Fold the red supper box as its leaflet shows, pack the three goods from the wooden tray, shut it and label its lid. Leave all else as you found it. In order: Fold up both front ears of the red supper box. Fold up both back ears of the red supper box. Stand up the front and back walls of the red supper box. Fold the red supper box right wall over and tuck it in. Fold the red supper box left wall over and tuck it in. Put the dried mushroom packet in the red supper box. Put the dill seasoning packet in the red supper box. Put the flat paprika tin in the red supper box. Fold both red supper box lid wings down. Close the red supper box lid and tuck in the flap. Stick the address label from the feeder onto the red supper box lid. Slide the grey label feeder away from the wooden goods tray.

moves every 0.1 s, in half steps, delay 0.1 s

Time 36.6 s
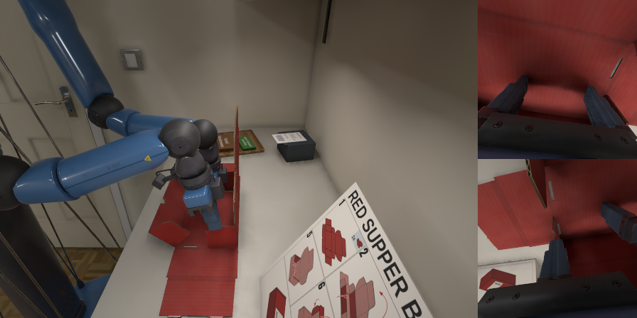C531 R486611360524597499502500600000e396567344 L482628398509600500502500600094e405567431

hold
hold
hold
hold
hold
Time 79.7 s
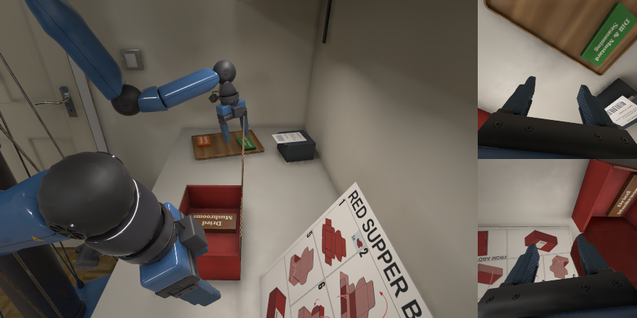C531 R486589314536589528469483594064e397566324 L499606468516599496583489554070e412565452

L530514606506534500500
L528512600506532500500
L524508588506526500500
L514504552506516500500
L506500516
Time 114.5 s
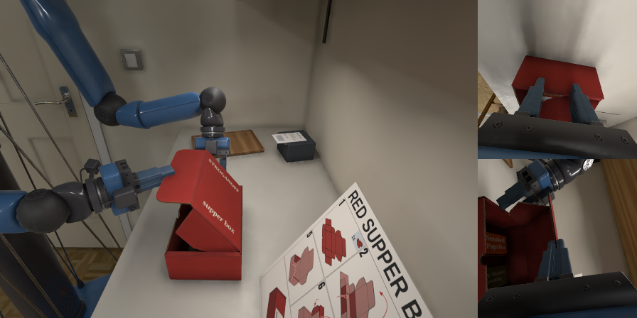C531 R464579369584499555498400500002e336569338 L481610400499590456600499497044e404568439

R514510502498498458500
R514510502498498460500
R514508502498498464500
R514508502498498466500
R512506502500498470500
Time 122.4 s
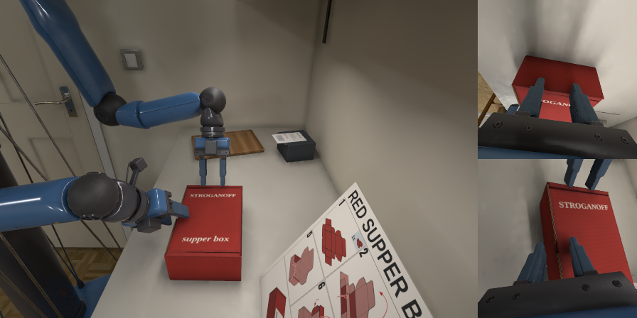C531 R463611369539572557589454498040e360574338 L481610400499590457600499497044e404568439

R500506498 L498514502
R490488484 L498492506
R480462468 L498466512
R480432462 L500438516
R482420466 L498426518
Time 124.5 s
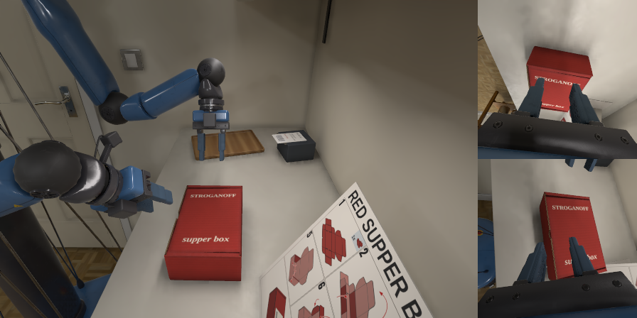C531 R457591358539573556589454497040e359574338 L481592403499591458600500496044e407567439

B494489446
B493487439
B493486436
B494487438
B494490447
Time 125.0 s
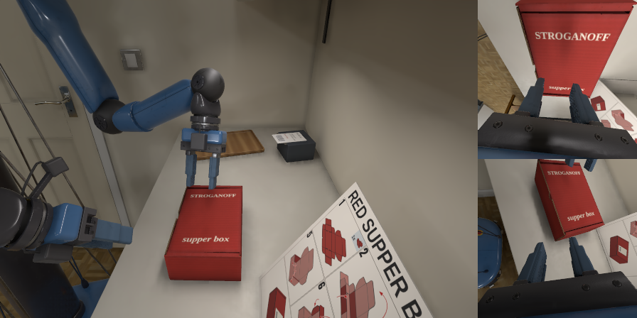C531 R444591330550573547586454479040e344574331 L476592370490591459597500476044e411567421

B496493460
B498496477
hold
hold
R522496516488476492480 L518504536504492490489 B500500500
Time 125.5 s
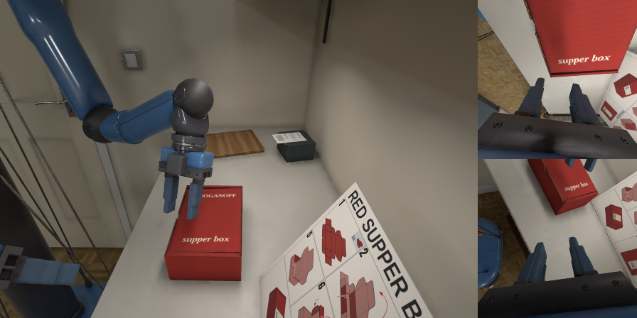C531 R432591315556572540583454468040e334574329 L469592351485591461593499464044e412567409

R542492526478452482500 L534506568510482480500
R546492530476444478500 L542506584512476474500
R546492530474444478500 L544506592512474472500
R546492530474444478500 L546508598512474470500
R546492530474444478500 L548508600514474470500
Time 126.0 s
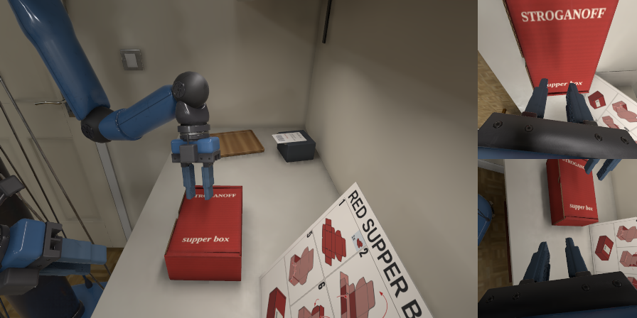C531 R442589322549573548579440510021e345573324 L478594368508594467597485479033e406570415

R548492530474444478500 L548506600514474470500
R546492528474444478500 L548506600514474470500
R546492528476444478500 L548504600514474470500
R546494528476446478500 L546504600514472470500
R546494528474446476500 L546504600514472470500
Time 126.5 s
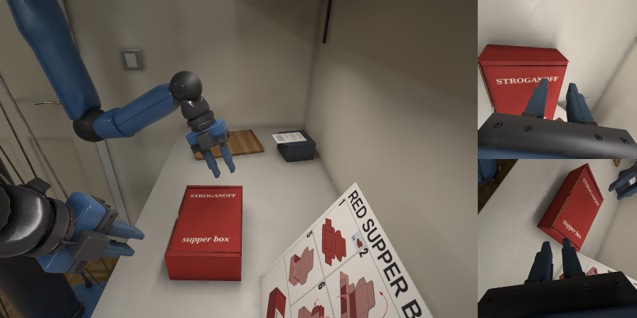C531 R455587330537577553546436561020e362570320 L492595395540590484591459499033e396573421

R546492526474444478500 L546502600514474470500
R546492526474444478500 L544502602514474470500
R546494526474444478500 L544502602514472470500
R546494526474444478500 L544502602514472468500
R548492524474444478500 L544500600514474468500
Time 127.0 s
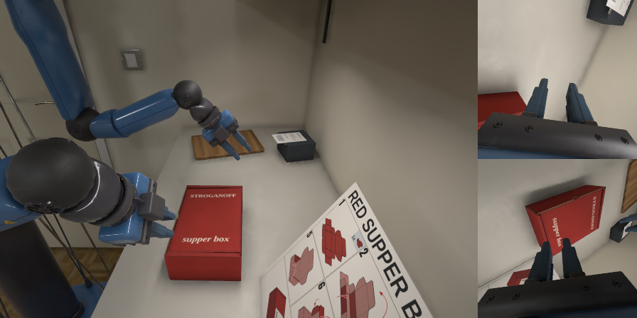C531 R468586337526583550493450586020e379563320 L505596423565576508575435514033e390573424

R548494524474446478500 L542500600514474470500
R548494526474446476500 L542500600514472470500
R548492526474444476500 L540500602514472470500
R548492524474444478500 L538500598512474470500
R548492524474444478500 L534500586512478474500
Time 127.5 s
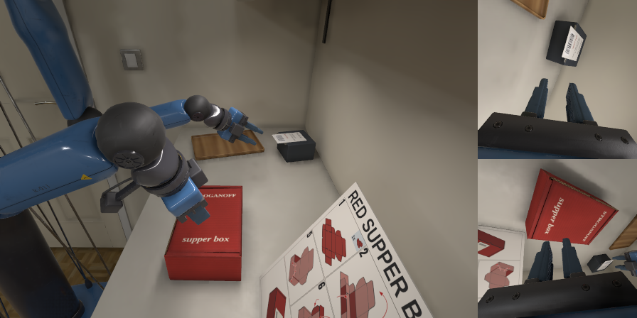C531 R482584344520589540440479577020e393553324 L516596451578553535549415520033e391573425

R546494524476448478500 L528500568510482480500
R528496514484468486500 L516498538506490488500
hold
R498498498
hold
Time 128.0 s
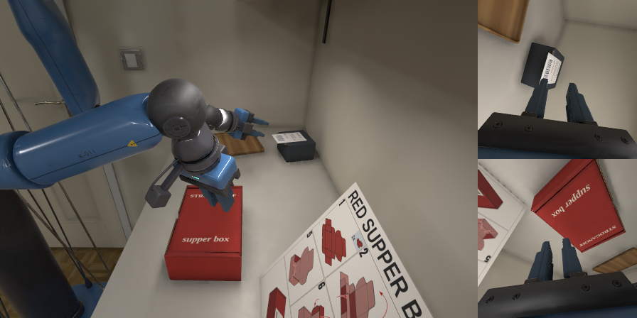C531 R491583349519593531415500552020e402546328 L523596466579538548533407519033e396573427

hold
hold
hold
L504502502
L502500500
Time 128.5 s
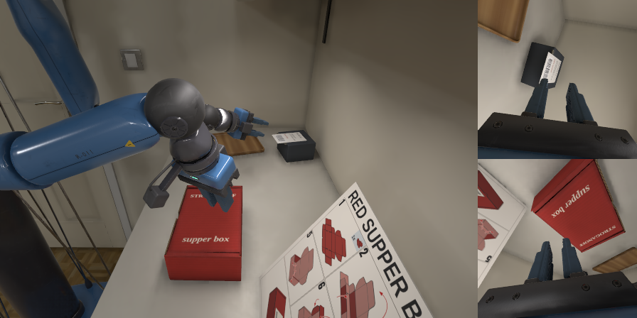C531 R491583348520593532415500553020e401546328 L522596465579538548533407519033e396573427

hold
hold
hold
L508518506504498492500
L516536512508498484500
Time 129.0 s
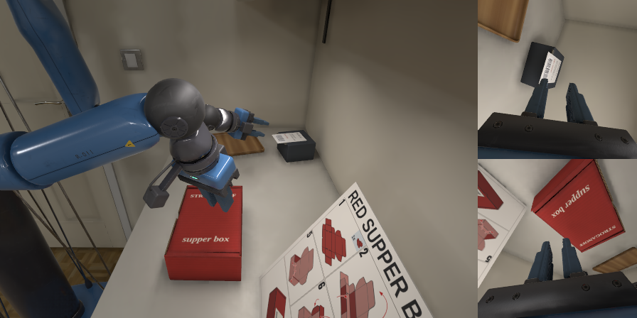C531 R491583348520593532415500553020e401546328 L523596465579538548533407519033e397572427

L518544512510500482500
L516540510510502484500
L516534510508502486500
L516532510508500488500
L520528512508500488500
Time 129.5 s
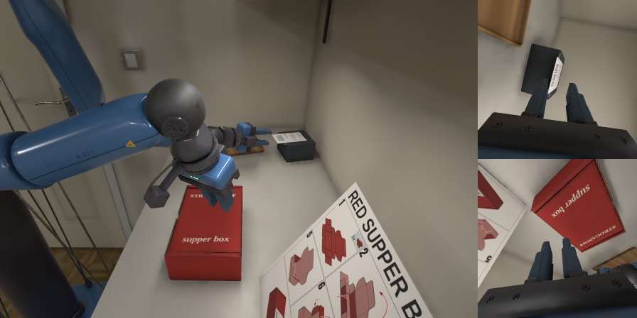C531 R491583348520593532415500553020e401546328 L527607468584522550519402511033e402571428

L530518518
L540508524502500496500
L540502524
L532502520
L518500512
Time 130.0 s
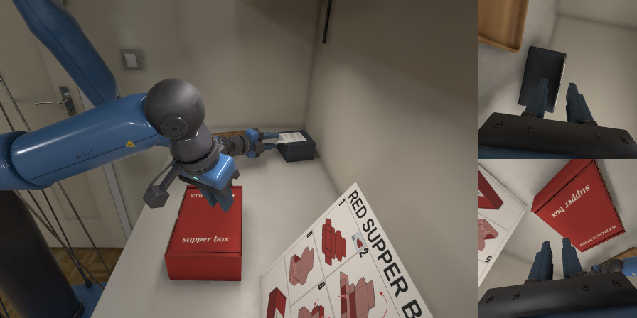C531 R491583348520593532415500553020e401546328 L536611473585514551512401507033e416567431

hold
hold
hold
hold
L500500500500500500467
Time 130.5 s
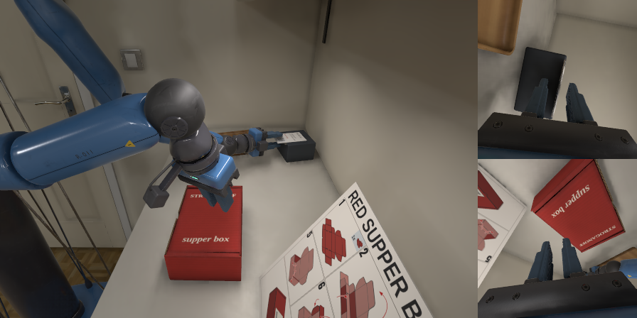C531 R491583348520593532415500553020e401546328 L538611475585514551512401507033e419566432

hold
hold
hold
hold
hold
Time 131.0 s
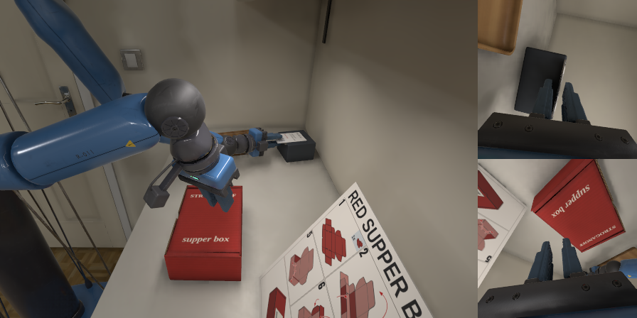C531 R491583348520593532415500553020e401546328 L538611475585514551512401507013e419566432

hold
hold
hold
L496482498
L488448494
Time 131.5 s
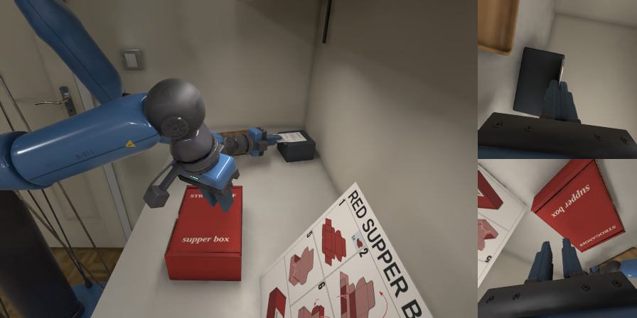C531 R491583348520593532415500553020e401546328 L538611475585513551512401506003e419566432

L476416480
L460402464498500494500
L446404444498502492500
L444424424500504492500
L446464412500504498500
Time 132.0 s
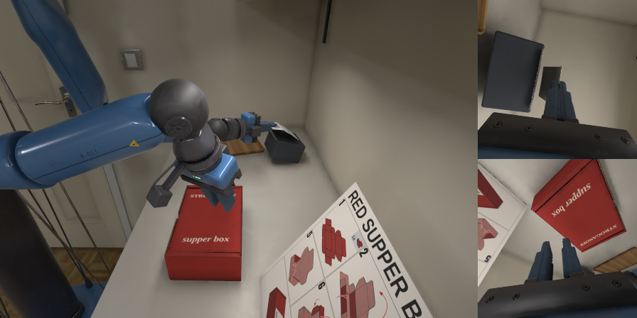C531 R491583348520593532415500553020e402546328 L530592466586515550513401507000e403571428

L454488412500504500500
L458496412500504500500
L458496410500506500500
L452496408500506500500
L446496406500506498500
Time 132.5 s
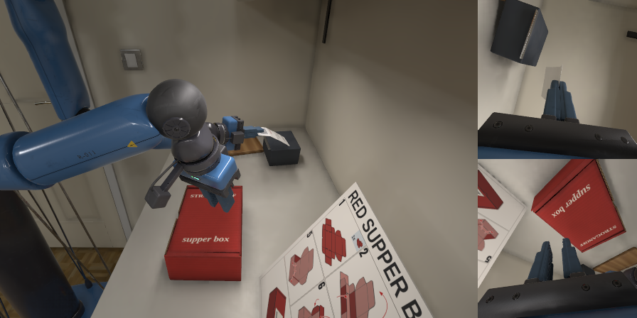C531 R492583348519593532415500553020e401546328 L517588441588515545513401507000e387574424

L446496406502506498500
L450500408502506500500
L452502408500504500500
L454502408500504500500
L452502408500506500500
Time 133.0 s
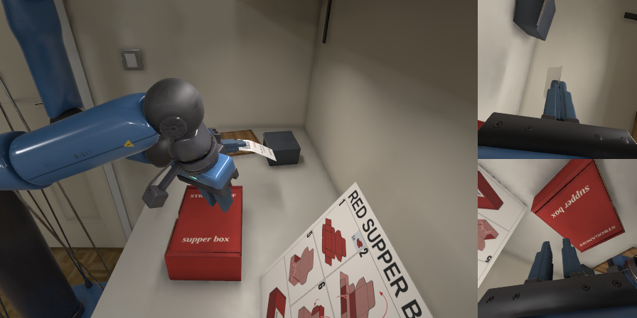C531 R491583348520593532415500553020e401546328 L502587415590514541513401506000e378574427

L450502408500506500500
L448504410500506500500
L448508408500506498500
L448510408500506498500
L450508408500506500500
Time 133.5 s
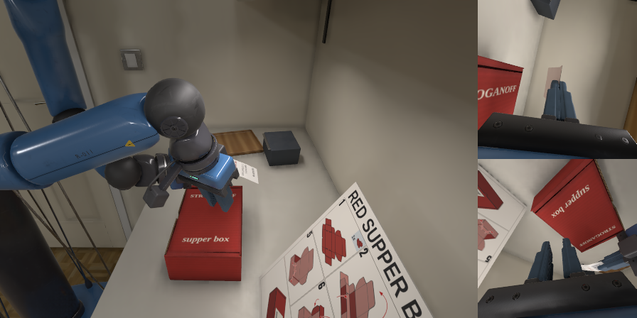C531 R491583348520593532415500553020e401546328 L488588390592514536513401506000e379574428

L450510408
L450510408500504500500
L454516418502506500500
L466532440
L478542462500502498500
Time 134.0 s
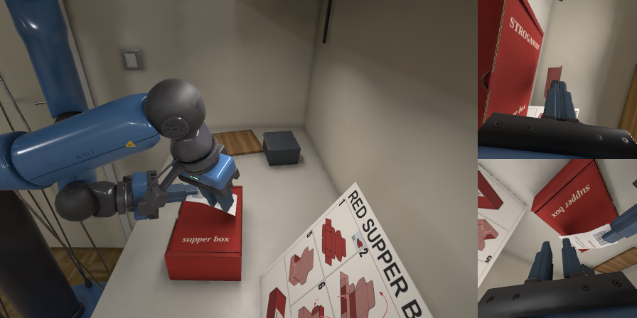C531 R491583348520593532415500553020e401546328 L474592367594514532514401504000e384574421

L490542484
L496540498
L496538500
L496532500
hold
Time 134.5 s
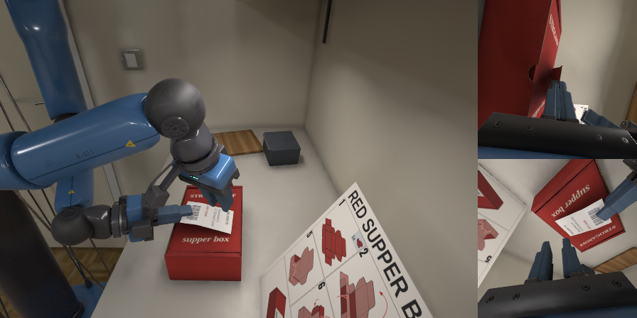C531 R491583348520593532415500553020e401546328 L472603364594514532513401505000e386573416

L498502500
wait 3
L500500500
hold
hold
R500526526 L498498500
